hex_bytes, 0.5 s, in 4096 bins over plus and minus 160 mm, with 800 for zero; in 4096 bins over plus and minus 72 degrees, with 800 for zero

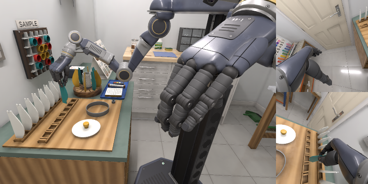R -362 320 692, -7 100 1, -46 -2 -89, 0, tips 14 38 125, 17 52 125, 6 45 63, -10 42 56, -22 42 51. L 94 126 203, 0 100 0, 89 0 46, 96, tips 15 12 123, 21 -106 124, 4 -106 125, -13 -107 122, -28 -104 102. Base. Camera 485, 2 44 90, 100 -5 0

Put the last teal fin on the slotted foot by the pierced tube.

6966A37E581A7C8A3CFFF800800800800800800800800800800800800800800800800800800800800800000800800800800800800800800800800800800800800800800800800
